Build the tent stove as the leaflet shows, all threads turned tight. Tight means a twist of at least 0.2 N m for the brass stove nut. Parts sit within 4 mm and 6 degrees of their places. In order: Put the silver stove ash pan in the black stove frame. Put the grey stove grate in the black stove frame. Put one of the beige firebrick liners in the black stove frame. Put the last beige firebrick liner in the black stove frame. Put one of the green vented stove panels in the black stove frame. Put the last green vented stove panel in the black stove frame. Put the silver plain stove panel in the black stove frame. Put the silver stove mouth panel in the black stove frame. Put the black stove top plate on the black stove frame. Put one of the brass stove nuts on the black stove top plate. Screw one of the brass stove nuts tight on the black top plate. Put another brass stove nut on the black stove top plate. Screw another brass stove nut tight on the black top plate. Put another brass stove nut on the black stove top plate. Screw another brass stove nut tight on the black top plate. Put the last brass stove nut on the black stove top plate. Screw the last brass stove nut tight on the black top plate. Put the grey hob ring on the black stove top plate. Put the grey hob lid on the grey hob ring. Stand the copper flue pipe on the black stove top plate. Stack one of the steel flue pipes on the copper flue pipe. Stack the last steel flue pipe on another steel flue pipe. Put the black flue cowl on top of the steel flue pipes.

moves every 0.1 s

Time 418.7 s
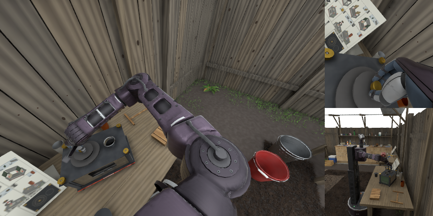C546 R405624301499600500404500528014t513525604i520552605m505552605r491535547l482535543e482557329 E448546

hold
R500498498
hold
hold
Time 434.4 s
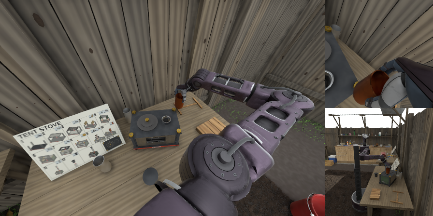C546 R526603368500600500452500588048t513509605i520570605m505570605r492535548l482534543e588556302 E448546

B513552500
B511544500
B509534500
B506524500
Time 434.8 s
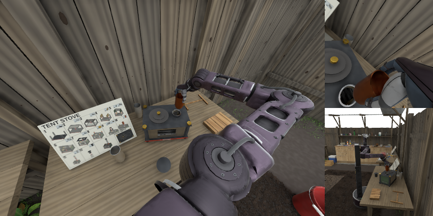C546 R527603369500600500452500588048t513509605i520570605m505570605r492535548l482534543e588556303 E448546

B503512500
hold
hold
hold
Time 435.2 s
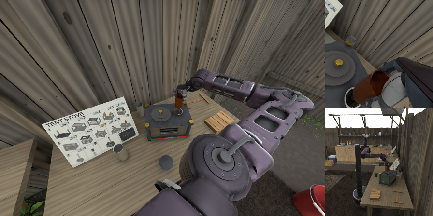C546 R526603368500600500452500588048t513509605i520570605m505570605r492535548l482534543e587556302 E448546

hold
hold
hold
hold
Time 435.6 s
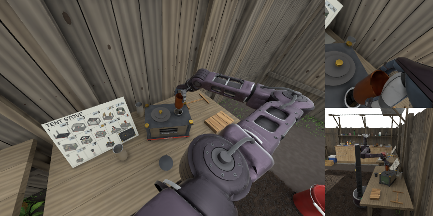C546 R526603368500600500452500587048t513509605i520570605m505570605r492535548l482534543e587556302 E448546

R500511499
R499522499
R499526499499500499500
R499521499
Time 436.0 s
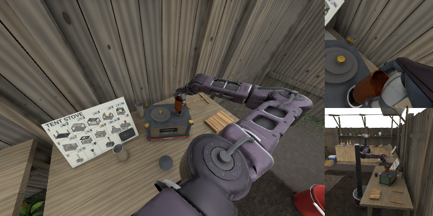C546 R526608368500600500452500588048t513509605i520570605m505570605r492535548l482534543e587556303 E448546

R499513499
hold
hold
hold
hold
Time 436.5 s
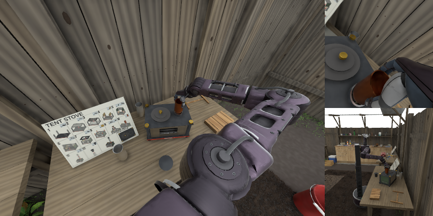C546 R526613368500600499452501588048t513509605i520570605m505570605r492535548l482534543e586556303 E448546

R499501499
R499504500
R499505500
R499504500
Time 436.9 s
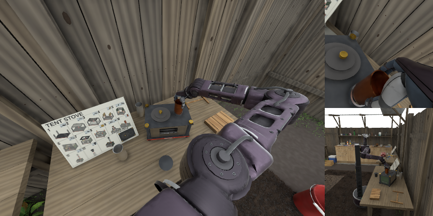C546 R526615368500600499452501587048t513509605i520570605m505570605r492535548l482534543e586556303 E448546

R499503499
R499503499
R499504499
R499505499
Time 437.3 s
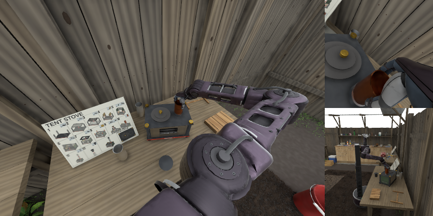C546 R526616368500600499452501587048t513509605i520570605m505570605r492535548l482534543e586556304 E448546

R499505499
R499505499
R499505499
R499504499
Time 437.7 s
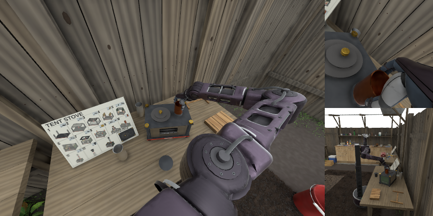C546 R526619368500600500452501587048t513509605i520570605m505570605r492535548l482534543e586556304 E448546

hold
hold
Rt500518497i500491499m500491498r500501499l500501499
Rt500506500i500497500m500497500r500500499l500501500
Rt500499500i500501500m500501500r500499500l500499500
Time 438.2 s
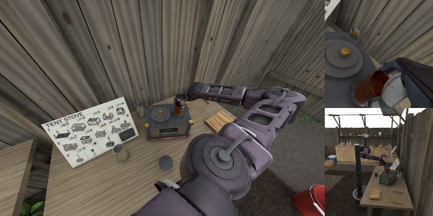C546 R526619368500600500452500587049t512509605i520570605m505570605r492536547l482535543e586556304 E448546

Rt500497500i500504500m500503500r500500501l500499501
Rt500496500i500505500m500505500
Rt500489500i500511500m500511500r500500501l500500502
Rt500491500i500507500m500508500r500497503l501499502
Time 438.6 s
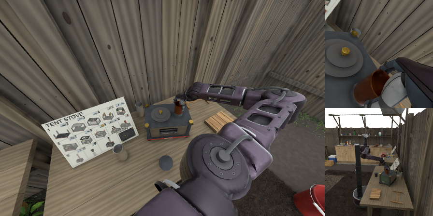C546 R526619368500600499452501588061t512503605i520577606m505576606r492535548l481534544e586556304 E448546

Rr500499505l500500502
Rt500499500l501499504
R499500500r500500502
Rr500500502l500500503
